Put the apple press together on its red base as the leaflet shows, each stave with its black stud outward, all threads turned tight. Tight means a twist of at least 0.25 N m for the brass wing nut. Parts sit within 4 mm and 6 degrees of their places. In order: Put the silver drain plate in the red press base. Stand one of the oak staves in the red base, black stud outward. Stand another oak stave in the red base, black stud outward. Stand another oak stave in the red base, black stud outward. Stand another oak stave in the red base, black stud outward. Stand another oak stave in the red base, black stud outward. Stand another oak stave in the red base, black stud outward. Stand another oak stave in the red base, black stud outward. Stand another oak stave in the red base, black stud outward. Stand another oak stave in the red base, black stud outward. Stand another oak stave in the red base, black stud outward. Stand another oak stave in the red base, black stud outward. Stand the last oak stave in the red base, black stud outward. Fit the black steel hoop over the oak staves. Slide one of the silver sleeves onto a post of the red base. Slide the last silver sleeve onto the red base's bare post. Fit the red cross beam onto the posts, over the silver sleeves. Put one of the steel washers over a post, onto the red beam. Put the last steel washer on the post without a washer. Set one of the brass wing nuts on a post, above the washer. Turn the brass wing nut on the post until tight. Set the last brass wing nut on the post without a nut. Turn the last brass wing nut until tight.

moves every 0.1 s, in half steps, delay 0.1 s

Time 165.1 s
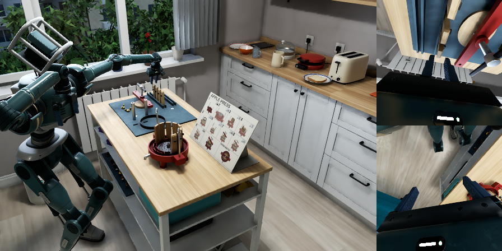C529 R365662554500600500525500597110e341623485 L431713788482594529414500448025e381654726

L500522500
L501534502
L500540500
L500534500
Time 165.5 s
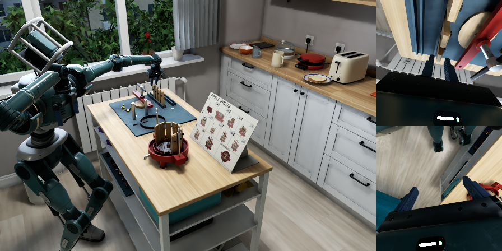C529 R365662554500600500525500597110e341623485 L431718788482594529414500448025e383656725

L501524498
L502512499
L500504500
hold
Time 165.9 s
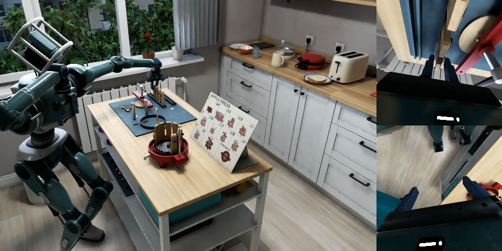C529 R365662554500600500525500597110e341623485 L431722788483594530414500449025e384657725

L498500501500500500475
hold
hold
hold
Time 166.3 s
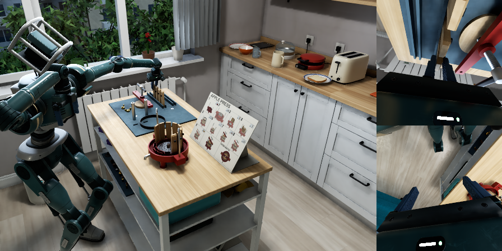C529 R365662554500600500525500597110e341623485 L431722788483594530414500449012e383657725

hold
hold
L500480500
L500454500
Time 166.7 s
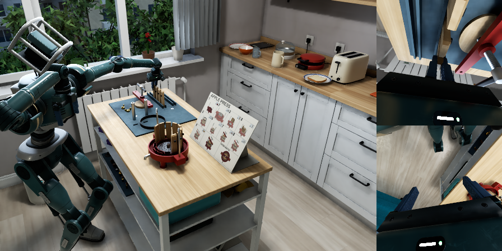C529 R366662555500600500525500597110e341623485 L431721788482594530414500449011e383657725

L502422499
L502398501
L501386502
L501388496
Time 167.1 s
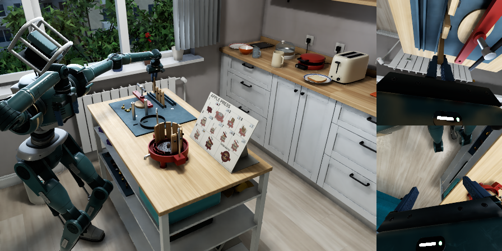C529 R365663554500600500525500597110e341623485 L431702788483594529414500449011e381651726

L508402469502502501500
L518420437502504501500
L525444412502506501500
L530464398500508500500
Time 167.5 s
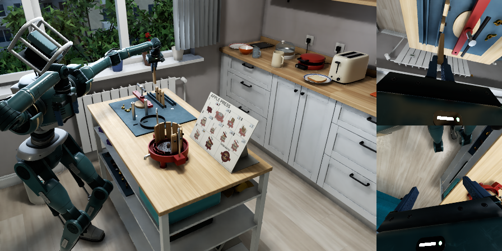C529 R365662554500600500525500597110e341623485 L434685777483594530413500451011e377647728

L534476391498510501500
L533480389498510501500
L533480389498510501500
L533480389498510501500
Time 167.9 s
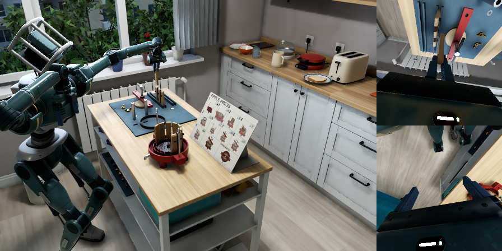C529 R365662555500600500525500597110e341623485 L441680754486594531409500458011e378647728

L533482387498510501500
L530482386499510502500
L526482385499510502500
L524482385500510500500e532474474
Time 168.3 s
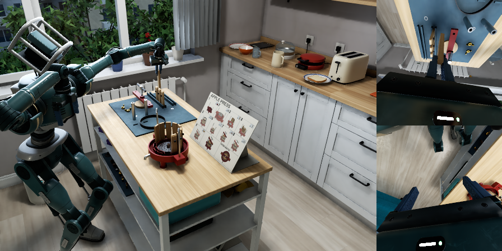C529 R365662554500600500525500597110e341623485 L448675731487594532407500464011e384643723

L522482386500510500500e529468471
L520482386498510501500e532466466
L518480387498510501500e535466461
L514480388498510501500e536466457
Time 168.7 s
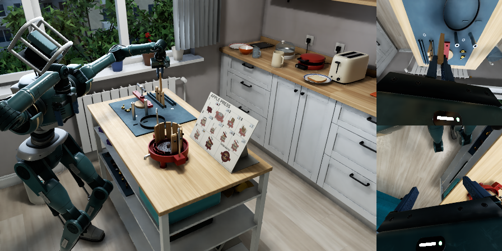C529 R365663554500600500525500597110e341622485 L453671707490594533404500471011e391636716

L512480387500510500500e534458451
L510482387500510500500e532456445
L508480388498510501500e529452440
L504480389498510501500e528458438
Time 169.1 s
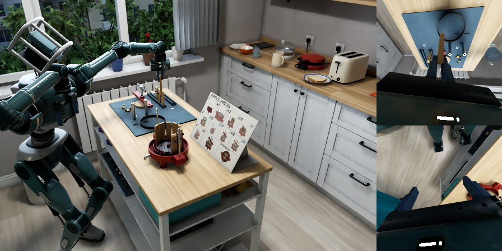C529 R365663554500600500525500597110e341623485 L455667682492594533402500479011e398627705

L502480389500510500500e530466436
L502482387500510500500e526466430
L500482390498510501500e520462424
L497480393498510501500
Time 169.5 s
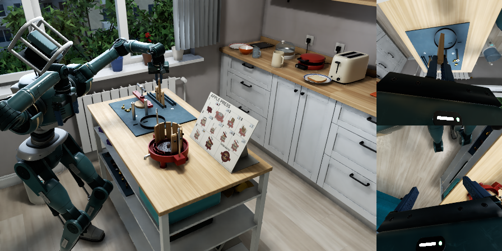C529 R366663554500600500525500597110e341622485 L456662659495594534401500486011e403619690

L495482406500508500500
L494486419500508500500
L495490416500508500500
L495492406498508501500e504478424
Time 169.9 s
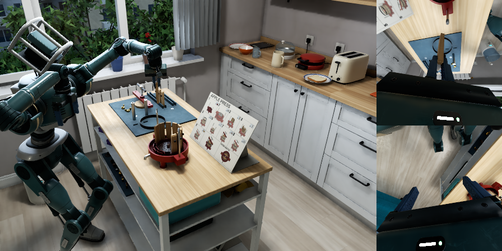C529 R365662555500600500525500597110e341623485 L455659639497594534400500492011e407616676

L491500394500508500500e501478413
L490512391499510498500e505494413
L492538396
L494560410498504501500
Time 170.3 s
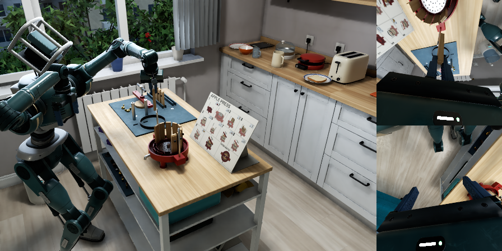C529 R365663554500600500525500597110e341623485 L453662617499594534400500498011e408615657

L494584435
L497600459
L499612482
L498612494
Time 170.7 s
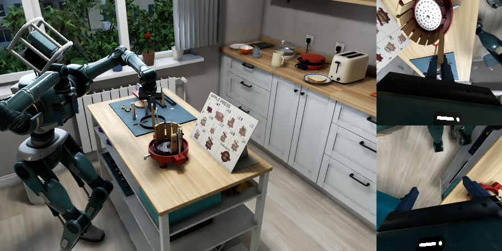C529 R365662555500600500525500597110e341623485 L452682607499594534400500499011e412624650

L498602501
L498586501
L500560500
L500536500
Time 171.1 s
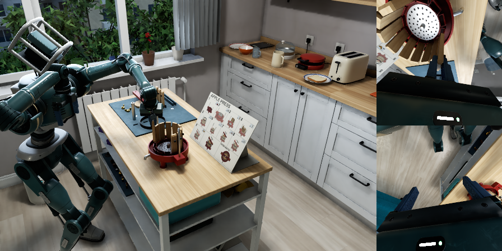C529 R366662554500600500525500597110e341623485 L452701607499594534400500499011e416632651

L500516500
hold
hold
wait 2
L502508499500502500500
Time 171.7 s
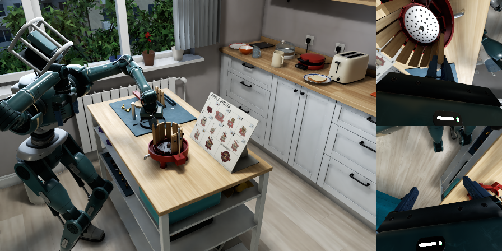C529 R365662554500600500525500597110e341623485 L452703607499594534400500499011e416633651

L502518499
L500526500
L500526500
L500526500
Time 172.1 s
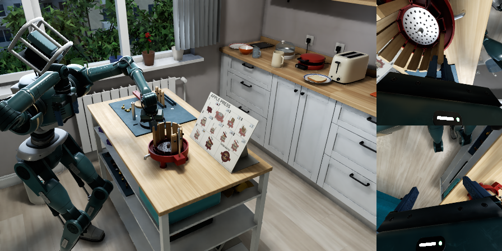C529 R365662554500600500525500597110e341623485 L453707607500594534400500499011e417635650

L500524500
hold
L500504500
hold
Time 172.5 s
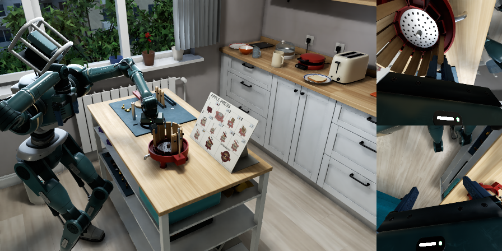C529 R365662554500600500525500597110e341623485 L453711607500594534400500500011e417637650

hold
L500500500499500502514
hold
L500500500500500500500
hold
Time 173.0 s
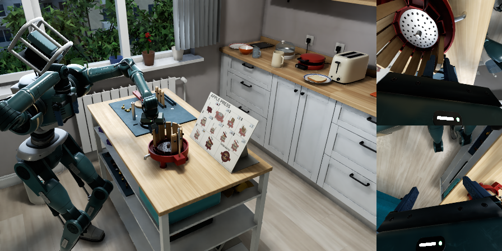C529 R365662555500600500525500597110e341623485 L453711607499594533400499499025e417637650

hold
hold
L500482500
L500462500
L497446505
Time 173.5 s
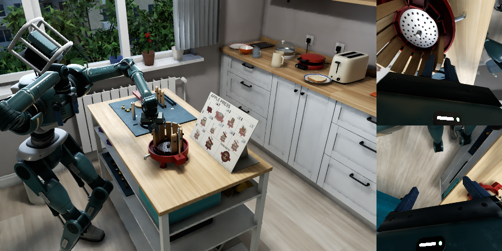C529 R366663554500600500525500597110e341623485 L453708607499594534400499500025e417635651

L492444517
L477460546500496500500
L463482575498492501500
L454498594498490501500
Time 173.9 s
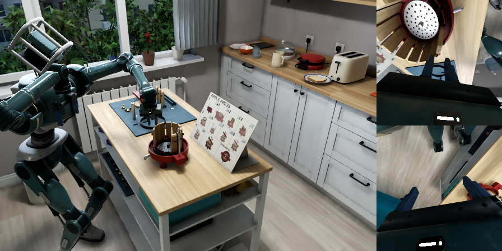C529 R365663554500600500525500597110e341623485 L449699613499594533400500498025e415629662

L449502599498490501500e476478608
L449504599498490501500e469484606
L449504599496490501500e464494608
L449504601496490501500
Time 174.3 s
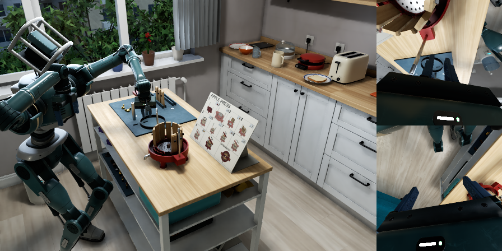C529 R365663554500600500525500597110e341623485 L439699634497595531400500491025e409626685

L451504601498490501500e453522609
L456504602498490501500e448538610
L461504604498490499500
L466504607498490499500
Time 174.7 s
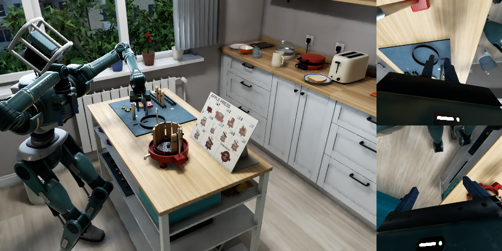C529 R366662554500600500525500597110e341622485 L429700655495596528401500484025e397632708

L469506606500490500500
L474504607498490501500
L479504610498490501500
L483504611500490500500
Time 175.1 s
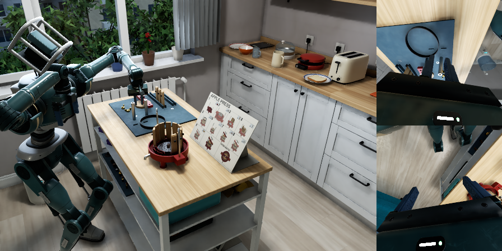C529 R366663554500600500525500597110e341623485 L422701678494597525403500477025e379645726

L489504611500490500500
L496504611499490498500
L501504614499490498500
L507504614500490500500e446538515
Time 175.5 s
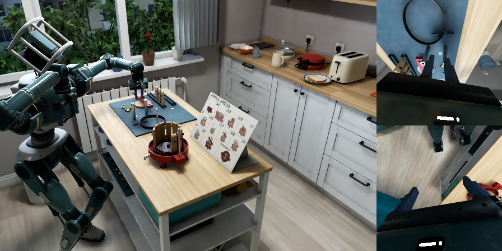C529 R365662554500600500525500597110e341623485 L420702701493597523405500470025e363660734

L511504613498490501500
L515504612498490501500
L521502611499490498500
L525504611499490498500
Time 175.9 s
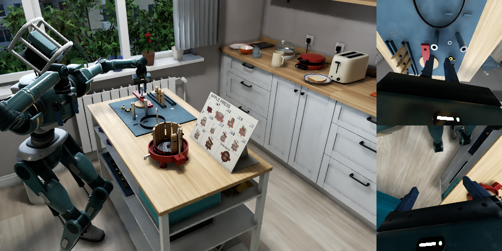C529 R365662554500600500525500597110e341623485 L422703724491598520407499463025e356664735

L529504610499490498500
L533504609499490498500
L535504609499490498500
L536502608499490498500
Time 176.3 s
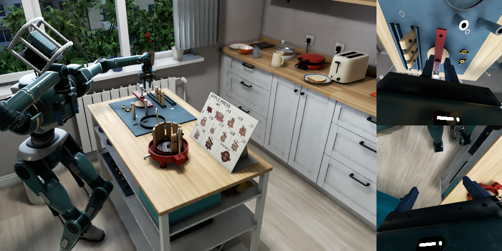C529 R365662555500600500525500597110e341623485 L427704747491598517410499456025e360661735

L536504606499492498500
L534506600499492498500
L532508591500492500500
L526520572500494500500
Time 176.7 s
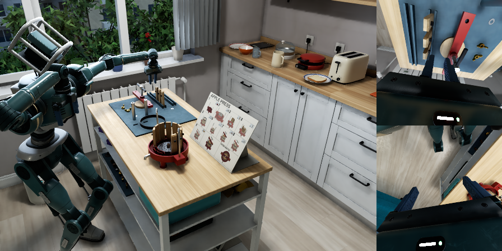C529 R365662555500600500525500597110e341623485 L434705769491599514413499450025e373654730

L519536547
L509540526
L503532512
L501520504
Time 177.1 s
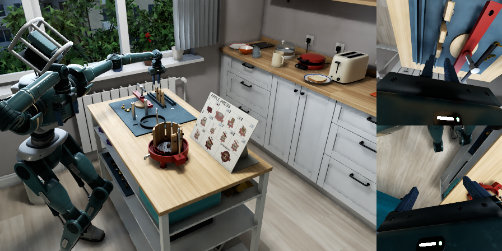C529 R366662555500600500525500597110e341623485 L437711777490598514414499449025e381654726

L502508499
hold
hold
L501510502
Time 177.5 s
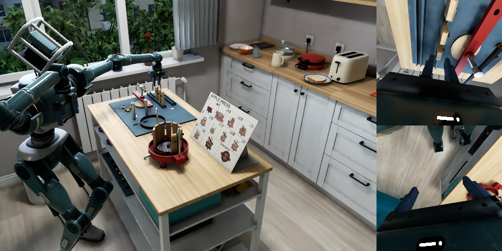C529 R365662554500600500525500597110e341623485 L437713778491598515414500449025e381654727

L501522502500498500500
L500534500
L500538500
L500532500
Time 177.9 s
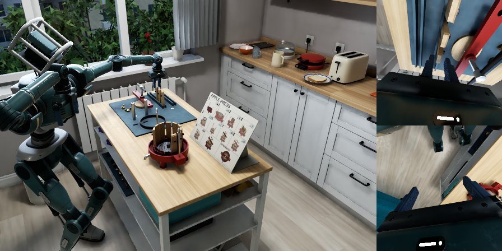C529 R366662554500600500525500597110e341623485 L437718778491598515415500448025e382656726

L500522500
L500512500
hold
hold
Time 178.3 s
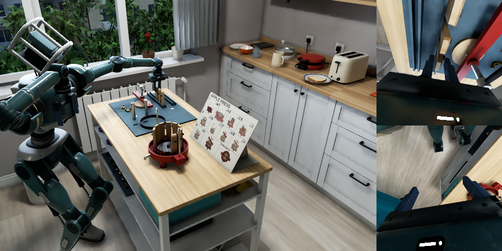C529 R365662555500600500525500597110e341623485 L437722778491598515415500448025e382657725

L500500500499500498475
hold
hold
hold
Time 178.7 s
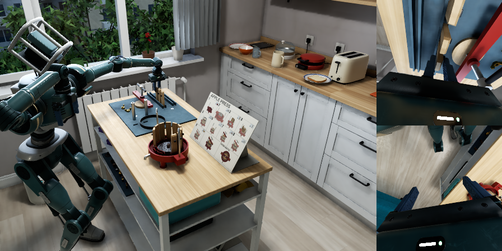C529 R365662555500600500525500597110e341623485 L437722778491598515415500448012e382657726

hold
hold
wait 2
L500480500
L500456500e496480501
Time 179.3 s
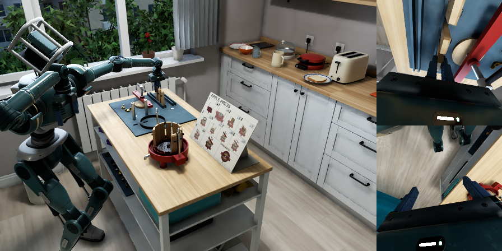C529 R366662555500600500525500597110e341623485 L437721778491599515415500448011e382657726

L501422498
L501398496
L500388492
L500386485
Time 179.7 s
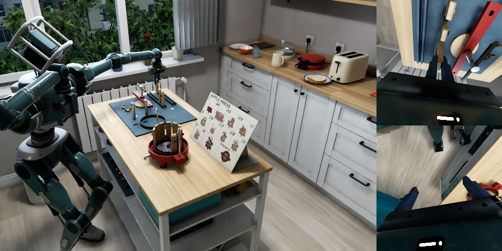C529 R365663554500600500525500597110e341622485 L437702777492599514415500448011e380651727

L501386475502500501500
L504390462
L504396449
L504404441e498468492
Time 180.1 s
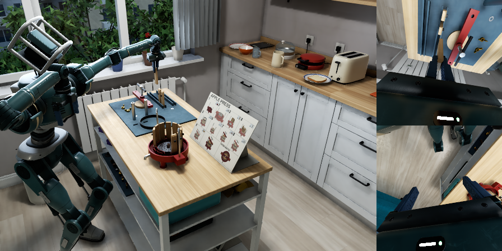C529 R365662554500600500525500597110e341622485 L438679769492599515415501448011e379645727

L503422437
L504440439
L506450434e495468495
L509454421e488452493
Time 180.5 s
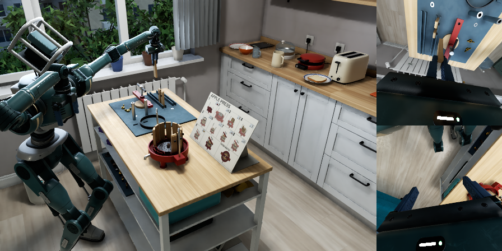C529 R366662555500600500525500597110e341622485 L439665756491598515414500448011e378639726

L507456407e487448491
L506466396e491456490
L509476390e496462487
L510486387e506472486
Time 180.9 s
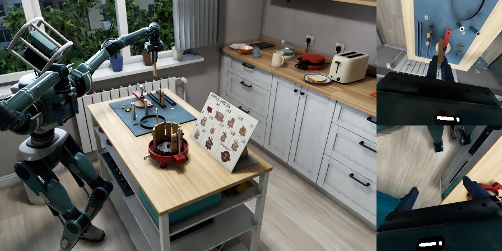C529 R365663555500600500525500597110e341623485 L441657735491598515414501448011e376630724

L509492385e512478484
L511498385e520482482
L513500382e527486478
L513500382
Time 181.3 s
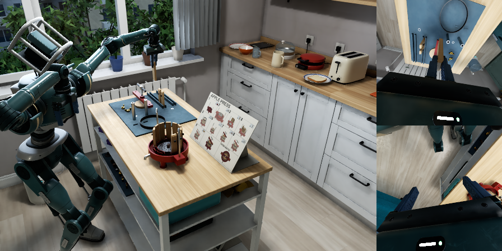C529 R365662555500600500525500597110e341622485 L444656710491598515415500448011e380626720

L511498383
L511498383
L513500384
L513500384498502501500e534466445
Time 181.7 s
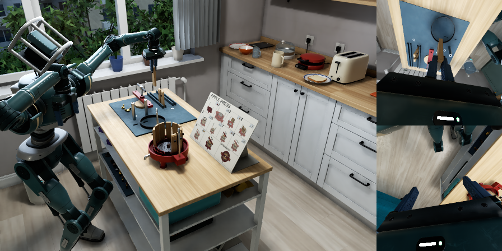C529 R365662555500600500525500597110e341622485 L446655686491598516415501448011e387620711

L513500382e535466438
L511498383e536472436
L511498385e537476432
L511500385e535478426
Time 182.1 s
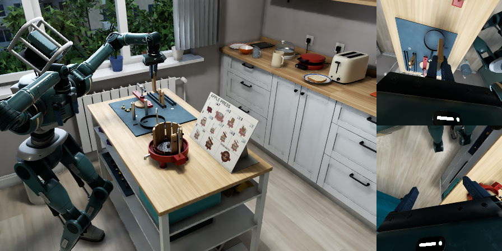C529 R365662554500600500525500597110e341622485 L448654662491598515414500449011e394613697

L511500383e534482420
L511502385e531486417
L512504387
L512510387
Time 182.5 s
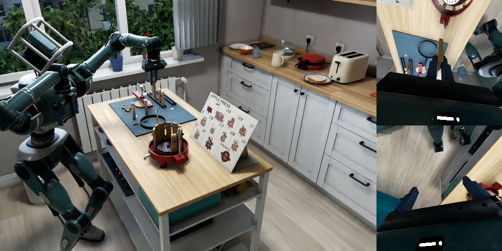C529 R365662554500600500525500597110e341623485 L451655637491598515414500449011e401610679

L510516387
L511524389
L509534392498502499500
L509550400
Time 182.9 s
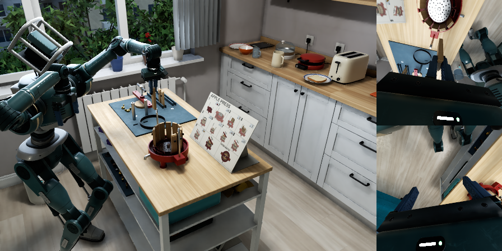C529 R365662554500600500525500597110e341623485 L453659613491599515414500449011e407613659

L508566410
L506584434e515536444
L504598455e518538466
L502608479e520540488
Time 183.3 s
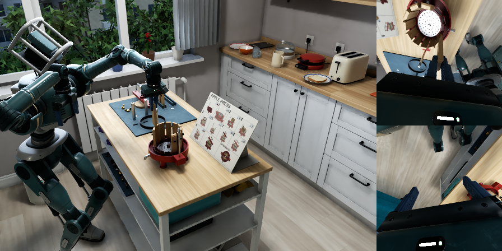C529 R365663554500600500525500597110e341623485 L455677598492599515414500449011e411621647

L500610494498500501500e519538503
L500600500
L500584500
L500560500
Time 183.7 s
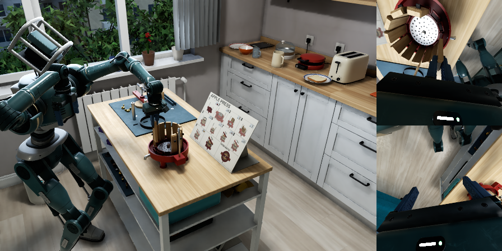C529 R366662555500600500525500597110e341623485 L455698597491599514414500449011e414629647

L500536500
L498516501
hold
hold
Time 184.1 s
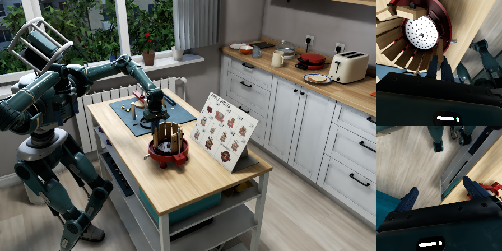C529 R365662555500600500525500597110e341623485 L455703597492599514414500449011e415632647

hold
L501508498
L501516498498500501500
L499524498
L500526500
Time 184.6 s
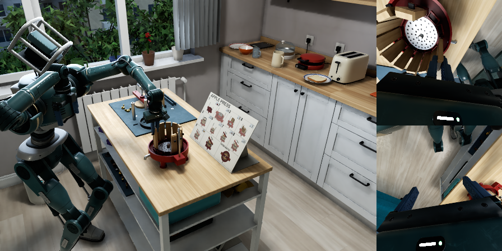C529 R365662554500600500525500597110e341623485 L455705597491599513414499449011e416633647

L500526500
L500522500
L500514500
hold
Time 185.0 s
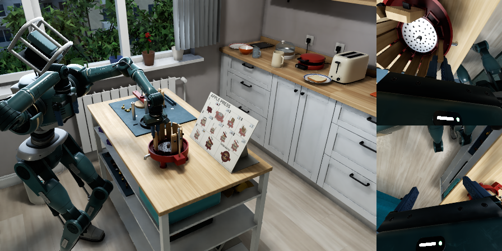C529 R365662554500600500525500597110e341623485 L455710597491599514414499449011e416635647

hold
hold
L500500500500500500514
hold
hold
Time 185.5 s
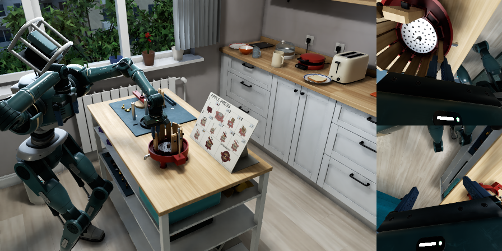C529 R365662554500600500525500597110e341623485 L455711597491599514414499449019e416635647

hold
hold
hold
L500482500
L501460502
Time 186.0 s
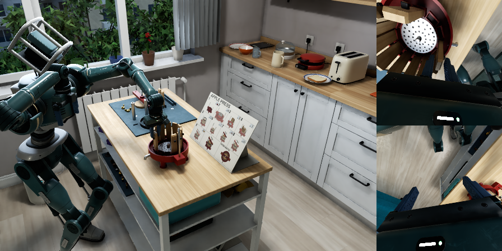C529 R365662554500600500525500597110e341623485 L455710597491599514414499449025e416635647

L501430512
L499410525
L498406546
L495418566e481448557
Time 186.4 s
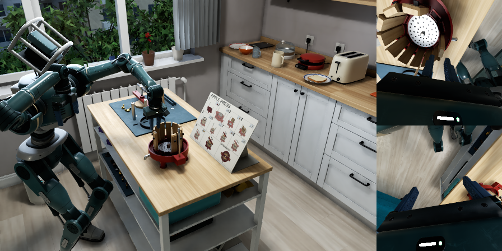C529 R365662554500600500525500597110e341623485 L455695601492599513414499449025e414626653

L495434585
L493452595500500500500
L494472604498500499500
L495486607
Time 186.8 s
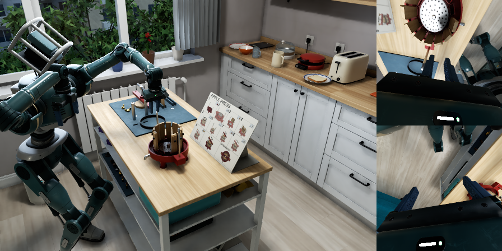C529 R365662554500600500525500597110e341623485 L453682619492599513414499450025e409619672

L495496609498500499500e479514603
L493504610
L493514610498498499500
L494518605e465532589
